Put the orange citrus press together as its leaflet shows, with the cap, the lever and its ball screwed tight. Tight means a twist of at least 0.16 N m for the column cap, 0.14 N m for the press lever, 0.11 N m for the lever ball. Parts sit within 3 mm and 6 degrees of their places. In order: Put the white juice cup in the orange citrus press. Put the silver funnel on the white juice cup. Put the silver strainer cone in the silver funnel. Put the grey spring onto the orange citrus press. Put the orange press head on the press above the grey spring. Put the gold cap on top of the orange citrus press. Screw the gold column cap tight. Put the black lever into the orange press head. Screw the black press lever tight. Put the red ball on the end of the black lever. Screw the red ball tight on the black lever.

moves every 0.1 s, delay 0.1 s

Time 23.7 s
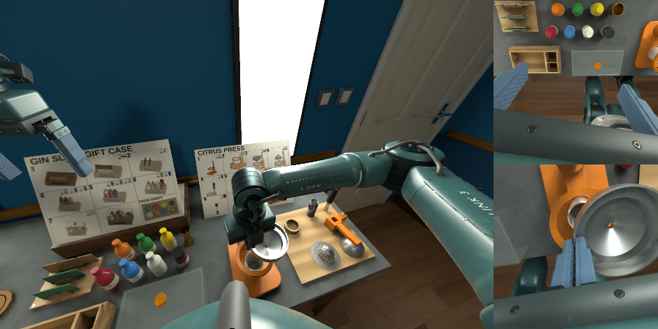C537 R502611303504600501594496534003e576547312 L420545305500600500600500505110e375520253

R481513493501500498500
R489515496500500499500
R495516499
R499515500
R500512500
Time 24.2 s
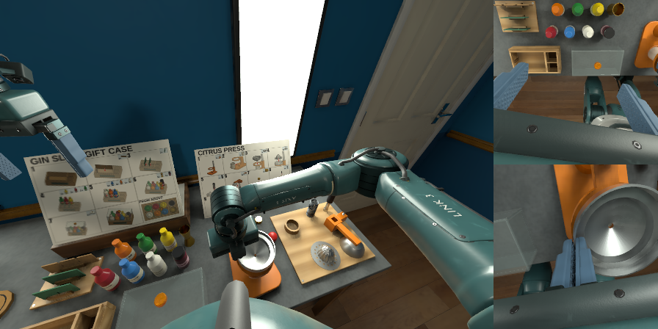C537 R498619302505600502594495534003e568551313 L420545305500600500600500505110e375520253

R500508500
R500507500
R500507500
R500504500
hold
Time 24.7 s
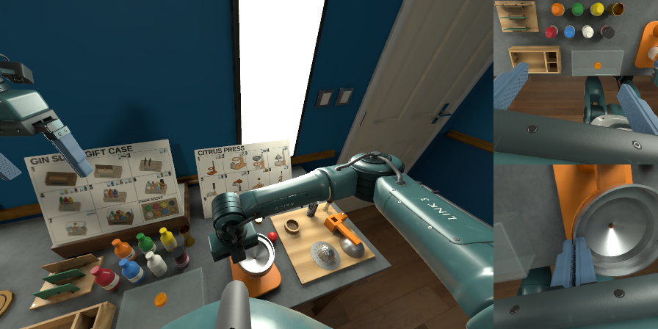C537 R498622302505600502594494534003e568553313 L420545305500600500600500505110e374520253

hold
R500503500500500500514
R500504500500500500513
R500503500
hold
hold
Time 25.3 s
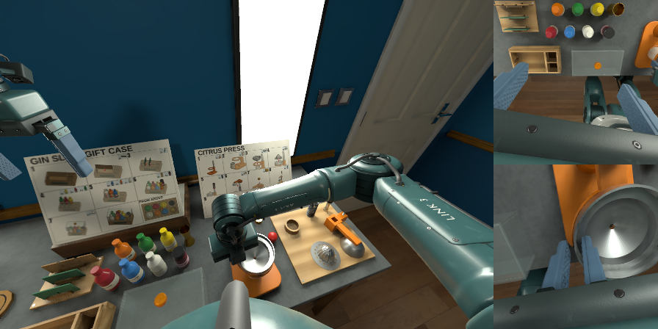C537 R498622302505600502594494534016e568554313 L420545305500600500600500505110e375520253

hold
hold
R500490500
R502481500500500500540
R509480501500500500540
R518484503500500500540
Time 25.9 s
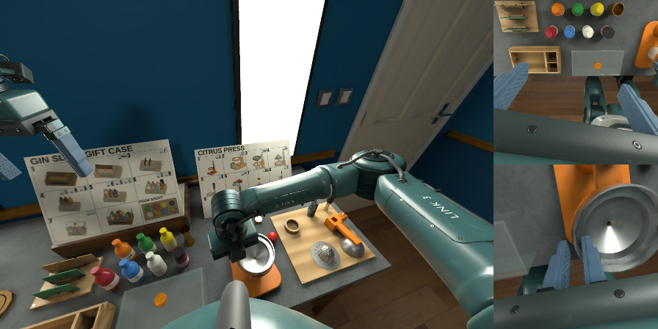C537 R499616302505600502594495534028e570550313 L420545305500600500600500505110e375520253

R530488506500500500540 L500500500
R540492508499500501537
R546495510
R548498511
R549501511500500500500
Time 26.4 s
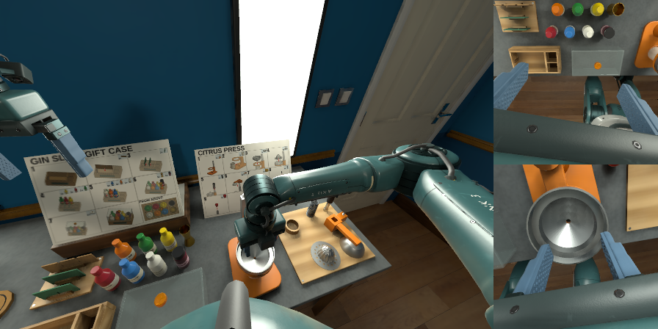C537 R518612306504600501594496534068e593546307 L420545305500600500600500505110e374520253

R549502510e549492474
R550502510499500501500
R549503511
R549505510
R547506510500500500500
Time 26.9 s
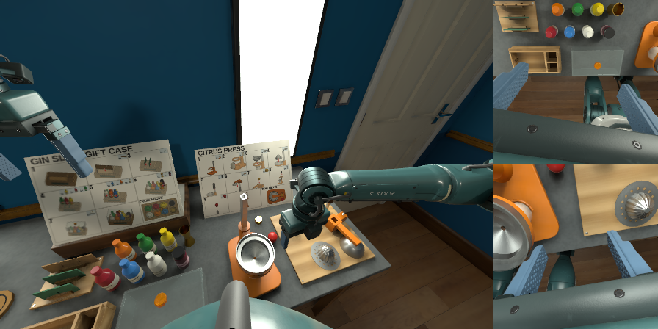C537 R545614312502600501594498534074e617544290 L420545305500600500600500505110e374520253

R545510510
R541514509500500500500
R536519508500500501500
R531524507
R525529505
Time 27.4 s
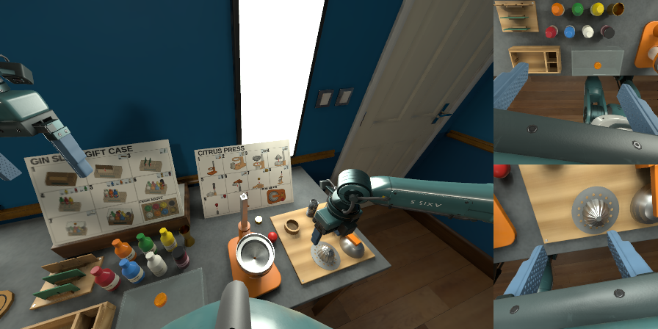C537 R570623317500600500594499534074e628545275 L420545305500600500600500505110e374520253

R518533504500500500500
R510531503e498507502
R505526501e496506505
R501515500e498503503
hold
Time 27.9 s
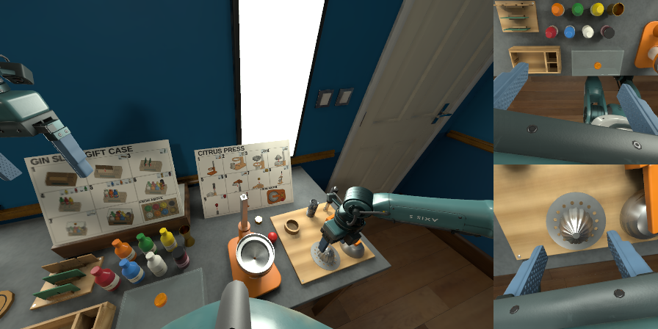C537 R575637318500600500594500534074e628549275 L420545305500600500600500505110e374520252

hold
hold
R500509502
R500519503
R500525502
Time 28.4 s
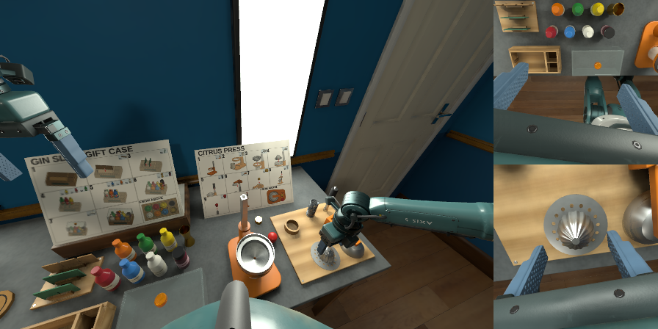C537 R575641318500600500594499534074e626551277 L420545305500600500600500505110e374520253

R500526501
R500522500
R500516500
R500508500
R500502500
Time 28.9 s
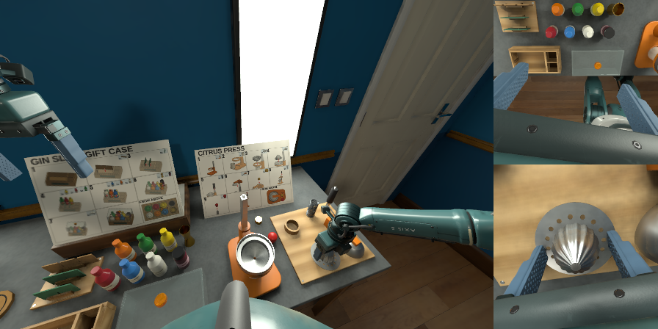C537 R575652318501600500594499534074e624555279 L420545305500600500600500505110e374520252

hold
R500500500500500501460
R500500500500500501460
R500500500500501500460
R500500500500500500460
R500500500500500500490
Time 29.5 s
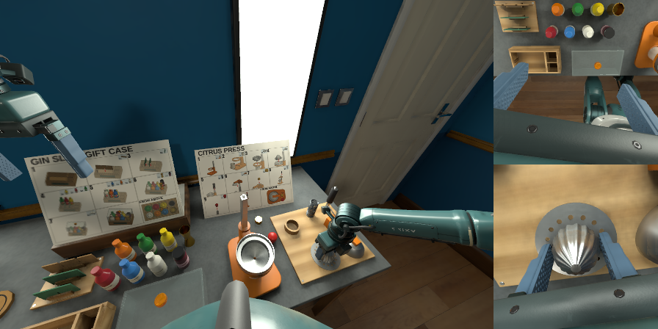C537 R575652318500600500594500534055e624555279 L420545305500600500600500505110e375520253

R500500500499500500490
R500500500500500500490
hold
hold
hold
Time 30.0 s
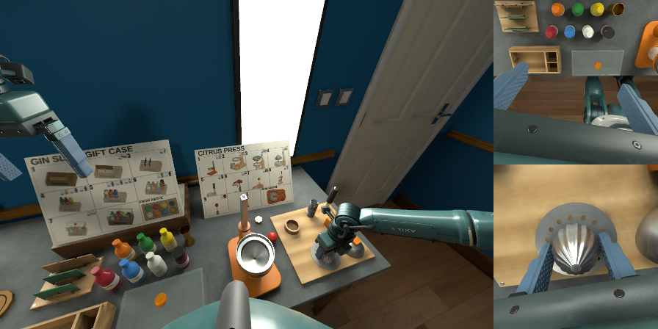C537 R575652318500600500594500534055e624555279 L420545305500600500600500505110e374520253

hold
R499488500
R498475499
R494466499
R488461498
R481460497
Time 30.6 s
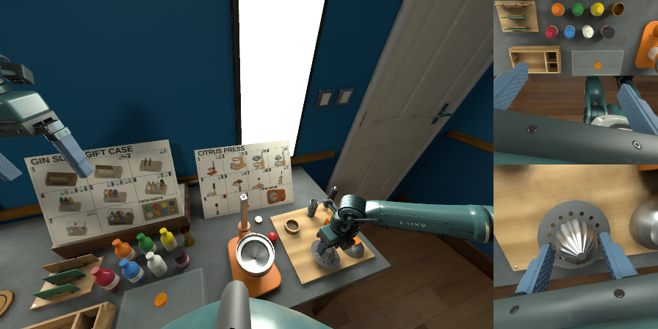C537 R572638318499600501594500534056e626550277 L420545305500600500600500505110e374520253

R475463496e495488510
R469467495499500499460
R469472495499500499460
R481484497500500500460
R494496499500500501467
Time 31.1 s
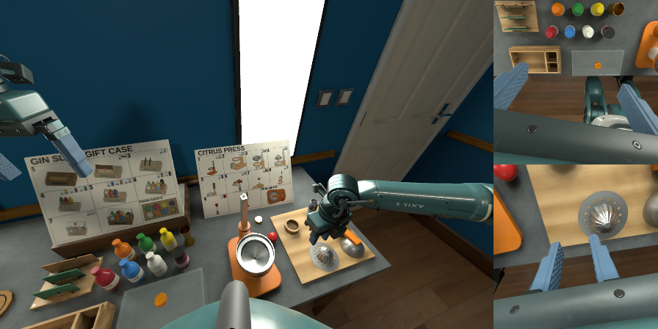C537 R558622316500600500594500533019e623546283 L420545305500600500600500505110e375520253

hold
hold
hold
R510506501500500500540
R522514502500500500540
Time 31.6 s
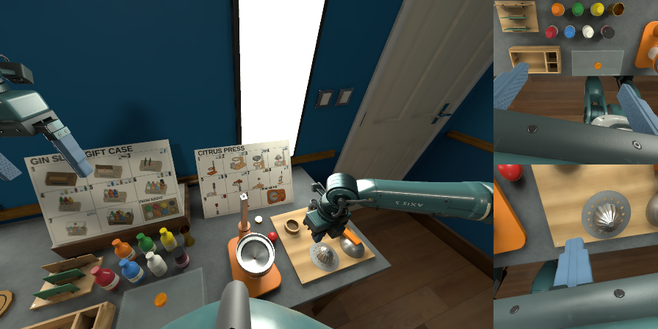C537 R560623316500600500594500534000e624546282 L420545305500600500600500505110e375520253

R530522503500500500540
R531527503500500500540
R523528502500500500540
R514525502500500500540
R507515501500500499540
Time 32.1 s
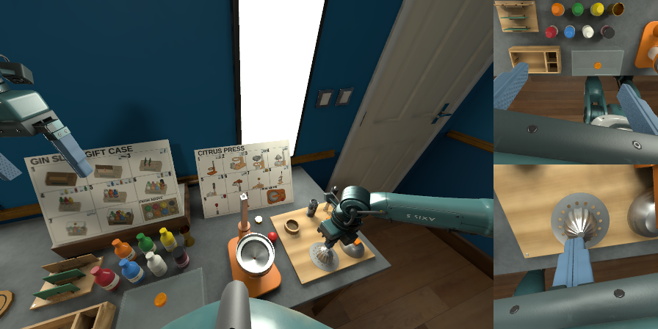C537 R573636317500600500594500534008e627549276 L420545305500600500600500505110e374520253

R502505500500500499540
R500500500500500500540
R500500500500500500540
R500500500500500500539
hold
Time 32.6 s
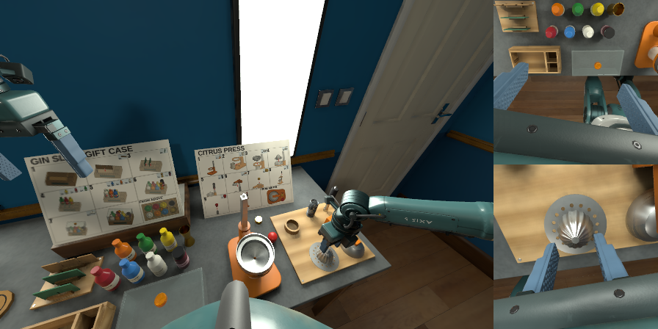C537 R574638317500600500594500534058e627550276 L420545305500600500600500505110e374520253

hold
hold
hold
R500509501
R500519501
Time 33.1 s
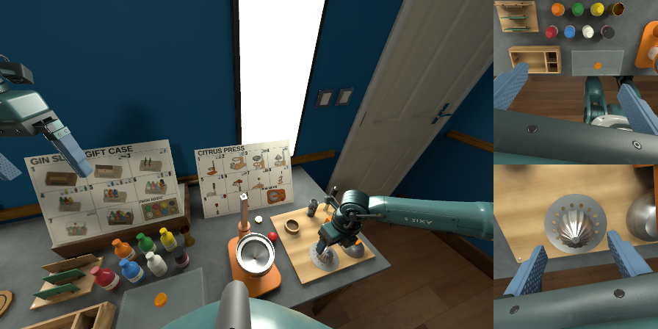C537 R574639318500600500594500534074e627550276 L420545305500600500600500505110e375520253

R500525500
R500525500
R500521500
R500516500
R500508500
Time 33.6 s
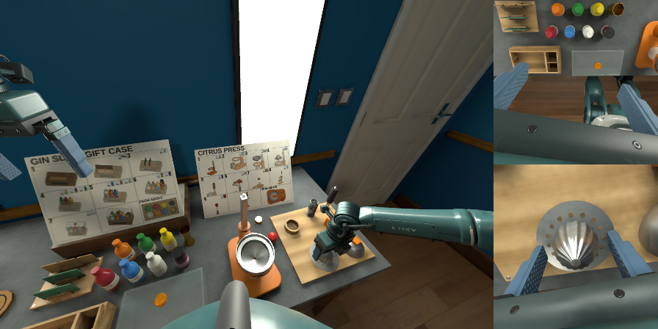C537 R573651317500600499594500534074e624555279 L420545305500600500600500505110e374520253

hold
hold
R500500500501500500460
R500500500501500500460
R500500500500500500460
R500500500499500500460
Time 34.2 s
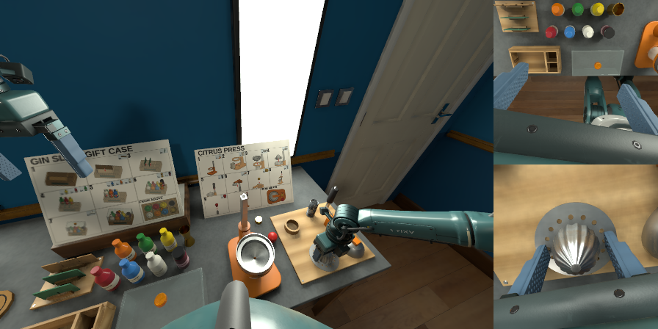C537 R574652317500600500594500534056e624556279 L420545305500600500600500505110e374520253

R500500500500500500460
R500500500500500500490
R500500500500500500490
R500500500500500500490
hold
R500500500
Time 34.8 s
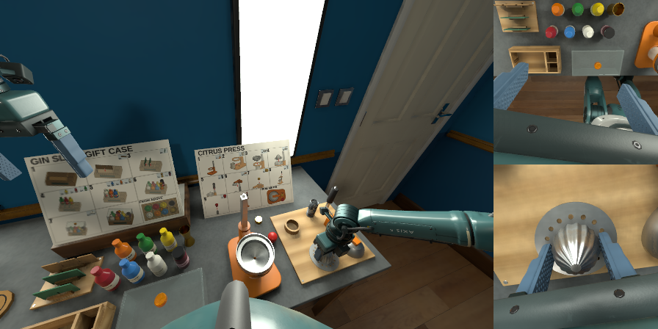C537 R574652317500600500594500534055e624556279 L420545305500600500600500505110e375520253

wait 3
R499488500
R498476500e505487497
R494466499
R489462498
R482461497
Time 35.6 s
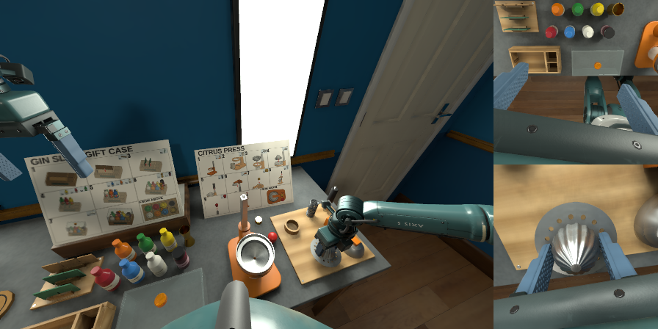C537 R571638317500600500594500534055e626550278 L420545305500600500600500505110e374520253

R476462496
R470466496
R465469495
R461472494
R457474494e478492528
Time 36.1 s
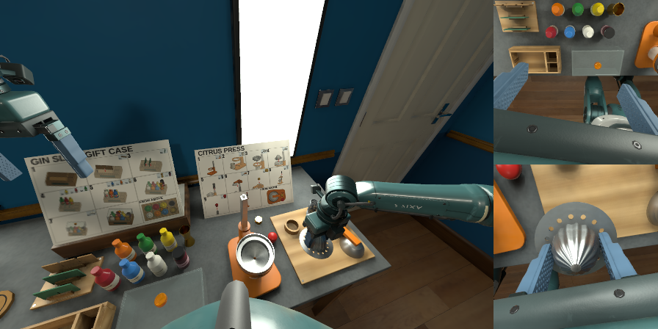C537 R551618314500600500594500533055e621547286 L420545305500600500600500505110e374520253

R454477494e472492531
R452479493e466494532
R451482493e462495531
R452485493
R457491494
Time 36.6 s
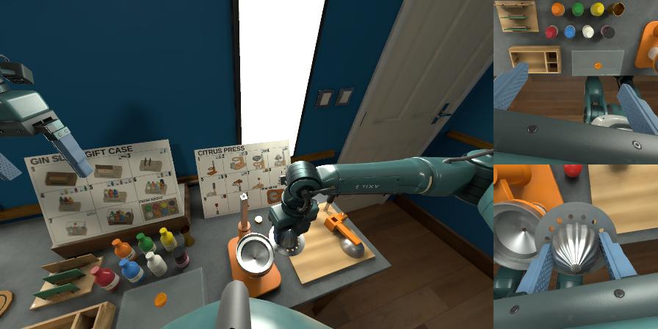C537 R525608311501600500594499534055e601543303 L420545305500600500600500505110e375520253

R464498495
R475507496
R485513498
R494510499
R498503500
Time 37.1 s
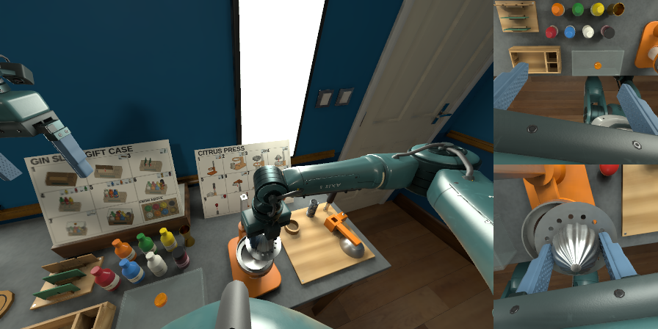C537 R516612310500600500594500534055e590546308 L420545305500600500600500505110e375520253

R500500500
hold
R499501499
R494505495
R488509492
R488511493
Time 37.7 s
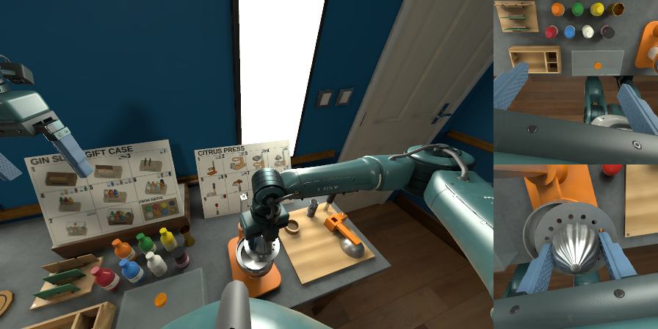C537 R514614308500600500594500534055e587548309 L420545305500600500600500505110e374520253

R491510495
R495509497
R498508499
R500508500
R500508500
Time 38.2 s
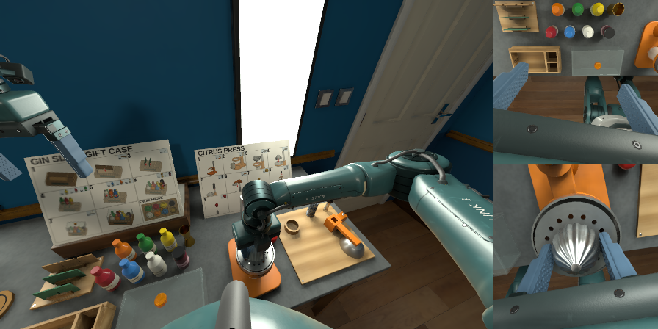C537 R510619306500600500594500534055e584551310 L420545305500600500600500505110e374520253

R500508500
R500507500
hold
R500503500
hold
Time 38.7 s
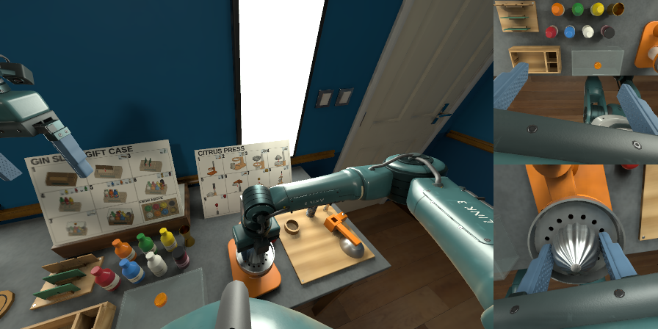C537 R510622306500600500594500534055e584552310 L420545305500600500600500505110e374520253

hold
R500503500500500500514
R500503500500500500511
hold
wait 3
R500488500
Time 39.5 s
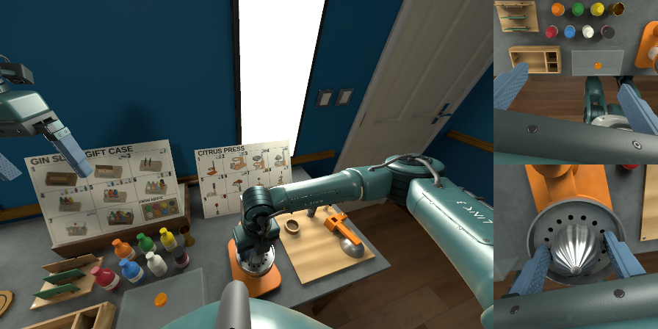C537 R510622306500600500594500534066e584552310 L420545305500600500600500505110e374520253

R501475500
R502468500500503500500
R503467502500505500484
R508471507500507500500
R514478512500509500500
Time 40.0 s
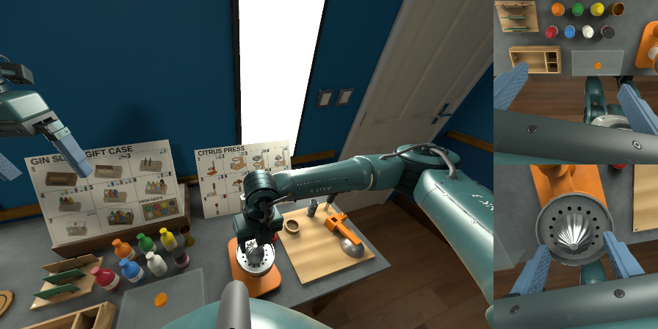C537 R512607308500600500596500527051e587544310 L420545305500600500600500505110e375520253

R522486519500511500500
R529492525500512500500
R536498530499514500500
R540504533499516500500
R541509534500517500500
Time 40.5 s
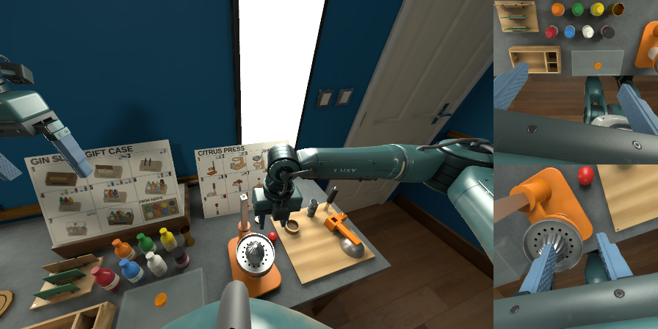C537 R527603320500600500600500505050e602542303 L420545305500600500600500505110e375520253

R541512535501517500500e522501485
R540512535500517500500
R540512535500517499500
R540513534501517499500
R540513534501517500500
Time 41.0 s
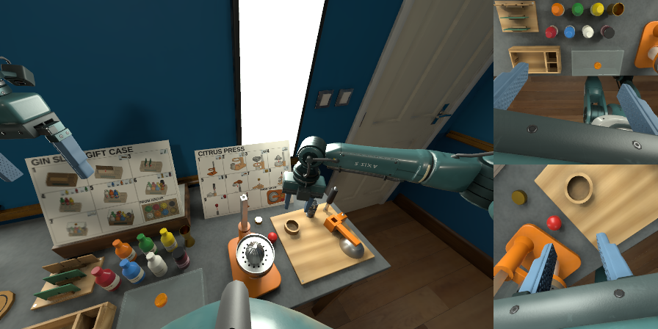C537 R549610339500600499596500473050e611545296 L420546305500600500600500505110e374520252

R540514534500517500500
R539516534500516500500
R537518532501516500500
R533520528501515500500
R523521521501512500500
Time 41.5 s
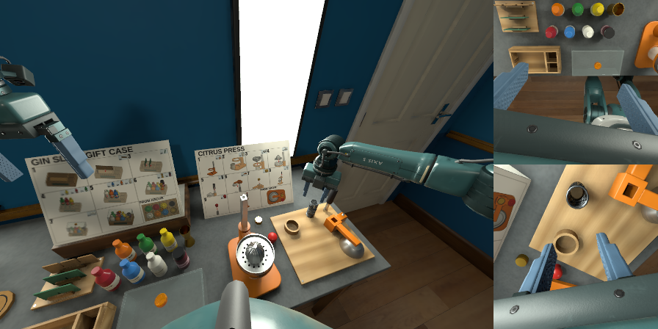C537 R571619357500600500583500444050e611549295 L420546305500600500600500505110e374520252

R514521513500509500500
R506513506500505499500
hold
R499500500501500500500
hold
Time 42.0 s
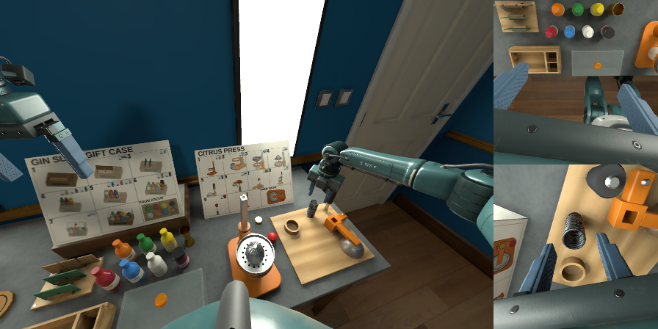C537 R576626361500600500576500435050e609551296 L420546305500600500600500505110e374520252

R500502500
R497510500
R495520499
R497523499
R499519500
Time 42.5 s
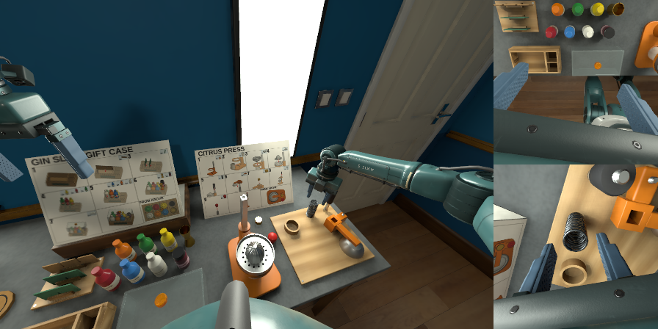C537 R575632361500600500576500435050e607555297 L420546305500600500600500505110e374520252

R499510500
hold
R500500500
R501500500500500500460
R500500500500500500460
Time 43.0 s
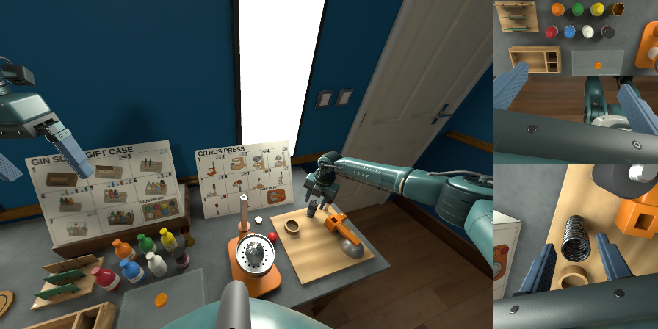C537 R575636361500600500576500436045e606556297 L420546305500600500600500505110e374520252

R500500500500500500460
R500500500500500500460
hold
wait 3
R500488500
R500475500500499500500
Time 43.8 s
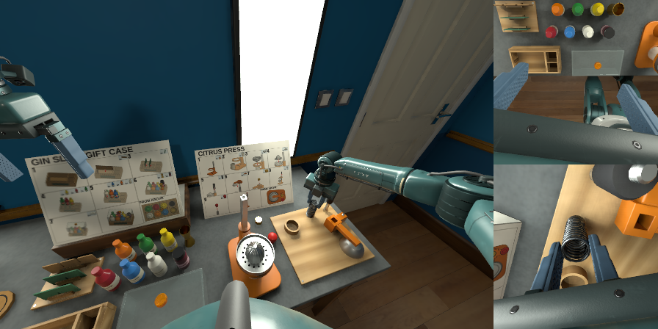C537 R575635361500600500576500436032e607555297 L420546305500600500600500505110e374520252

R499464500500496500500
R497458498500493500500
R495455497500491500500e506477500
R491456496499490500500
R486457494499489500500
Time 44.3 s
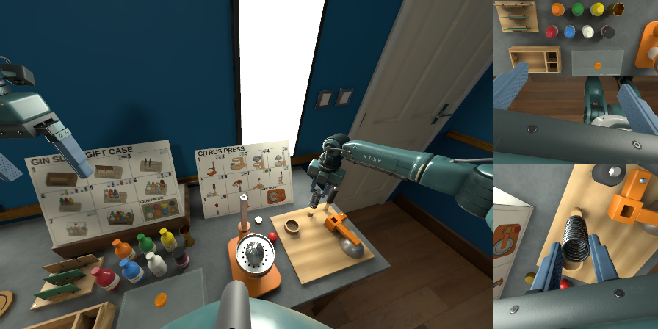C537 R572610360500600500584500446032e611543296 L420545305500600500600500505110e375520253

R481457492500488500500
R475460490500487500500
R470463489500487500500
R466467487499488500500
R463470486499488500500
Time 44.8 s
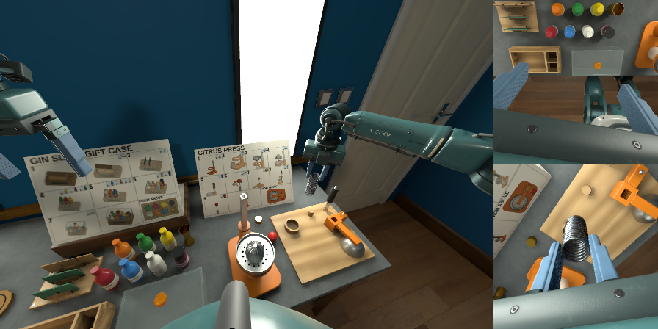C537 R560591356500600501594500465032e608535298 L420545305500600500600500505110e375520253

R460473484500487500500
R457475483500487500500
R456477483500487500500
R456478483500487500500
R456478483500487500500
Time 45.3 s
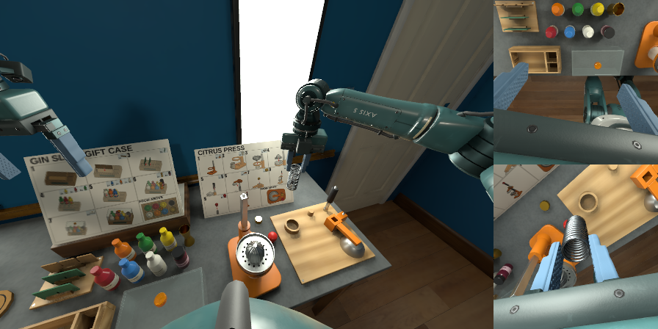C537 R535575346500600500600500492032e597529304 L420545305500600500600500505110e375520253

R456478483500487500500
R456478483500487500500e469484510
R456479483500487500500
R459481484500488500500
R463484485499489500500
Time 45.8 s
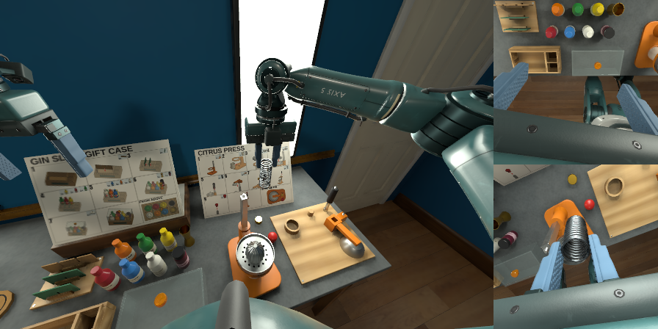C537 R513565337500600500599499514032e580522310 L420545305500600500600500505110e375520253

R471490489500492500500
R478495492500494501500
R488498496500497501500
hold
hold
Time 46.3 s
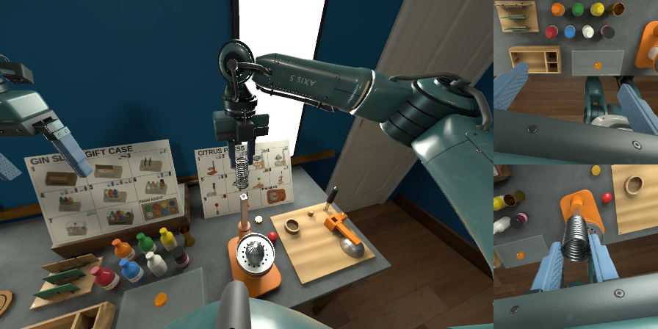C537 R501561333500600500597500525032e572520311 L420545305500600500600500505110e375520253

hold
R502506494
R504512489
R503514490
R502514495
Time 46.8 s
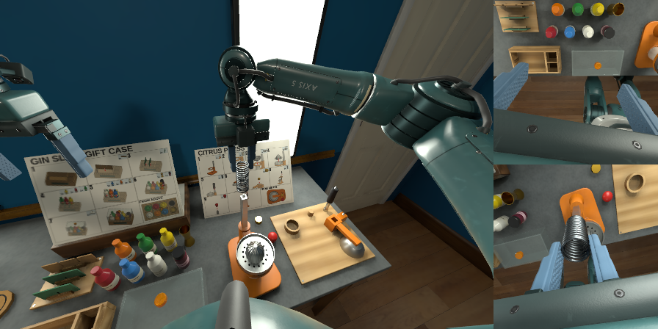C537 R502565330500600500597500525032e574522311 L420545305500600500600500505110e375520253

R501512498
R500509500
R500508500
R500507500
R500505500
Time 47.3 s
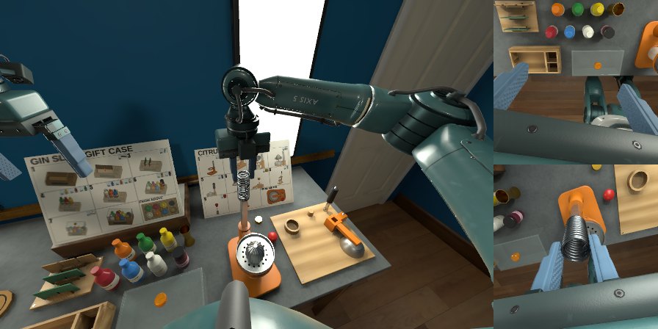C537 R502571329500600500597500525032e575525312 L420545305500600500600500505110e374520253

hold
hold
hold
R500510500
R500521501
R500530501
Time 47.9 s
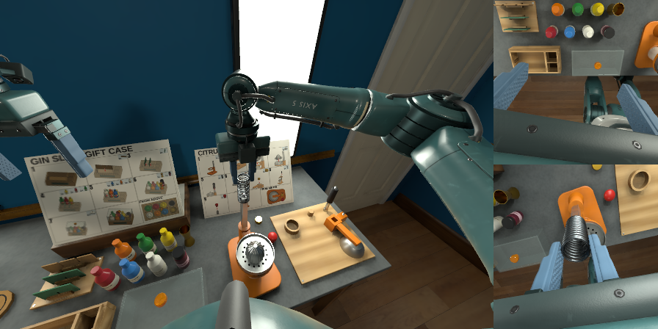C537 R502576329500600500597500525032e575528312 L420545305500600500600500505110e375520253

R500534500
R500536500
R500536500
R500534501e499514501
R500531501e498511501
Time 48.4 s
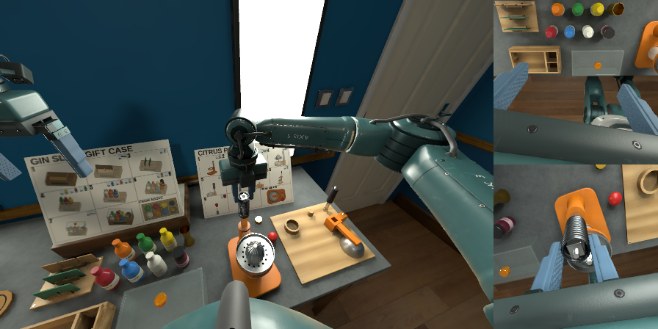C537 R502593329500600500597500525032e576537313 L420545305500600500600500505110e374520253

R500524501
R500517501
R500512501
R500508501
R500505501
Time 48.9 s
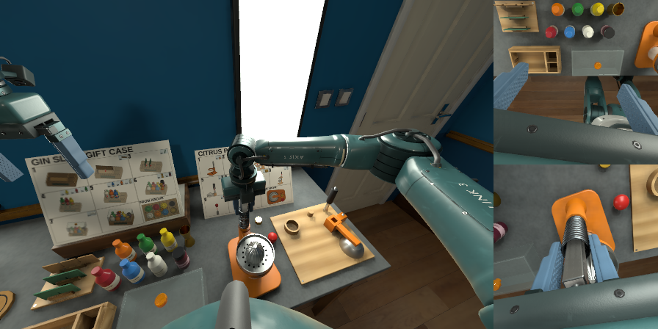C537 R502604329500600500597500525032e575541313 L420546305500600500600500505110e374520253

hold
hold
R500504501500500500515
hold
hold
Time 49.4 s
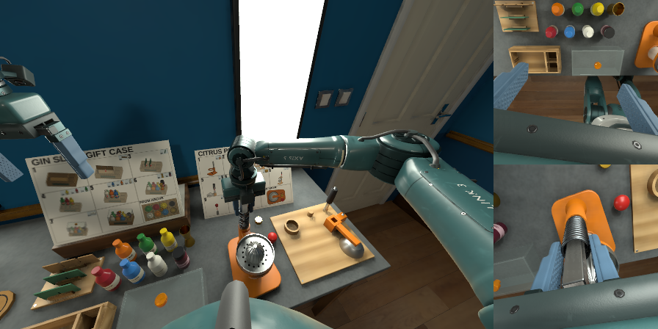C537 R502605329500600500597500525046e575542313 L420546305500600500600500505110e374520252

hold
hold
hold
hold
R500487500
